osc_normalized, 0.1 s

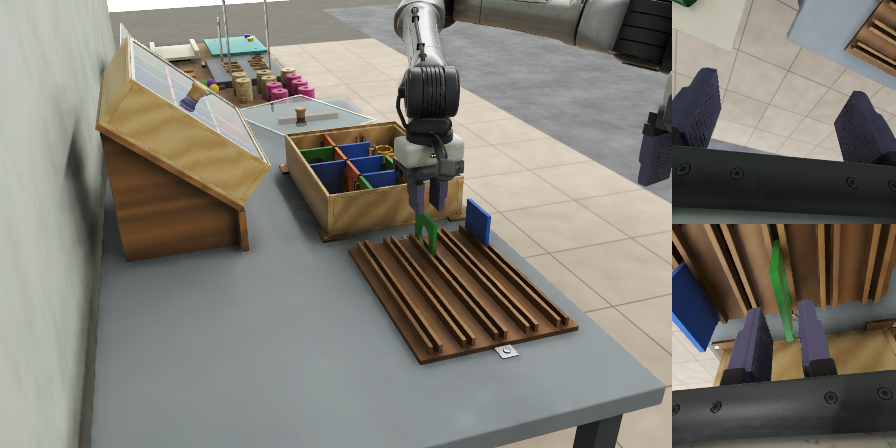R 418 -313 899, 0 0 -100, 97 -26 0, 24. L 436 107 1082, 0 0 -100, 0 -100 0, 94. Base. Camera 1001 388 1330, -45 -76 -46, -85 52 -2

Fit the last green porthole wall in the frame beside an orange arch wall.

[-0.001, 0.000, -0.063, 0.000, 0.000, 0.000, 0.49, 0.000, 0.000, 0.000, 0.000, 0.000, 0.000, -1.00, 0.000, 0.000, 0.000]
